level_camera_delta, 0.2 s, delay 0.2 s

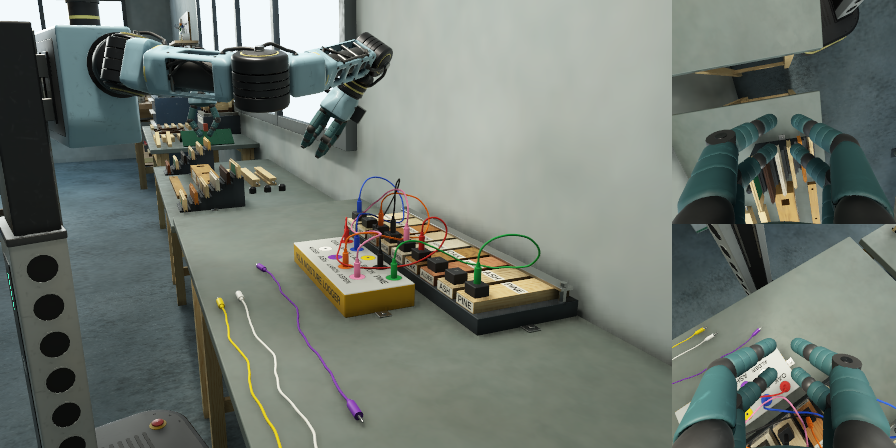R -47 164 1209, -53 84 13, 24 0 97, 14, tips 19 -15 131, 19 15 131, -19 16 131, -19 -15 131. L -410 192 1768, 1 100 -8, -98 0 -17, 14, tips 19 15 131, 19 -15 131, -19 -15 131, -19 15 131. Base. Camera 419, 0 27 96, 100 2 0

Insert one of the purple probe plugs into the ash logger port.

R445505535515546530501t500500501i500500500m500500501r500500500 L500500500500500500499t500500500i500499500m500500500r500501500 B500500500
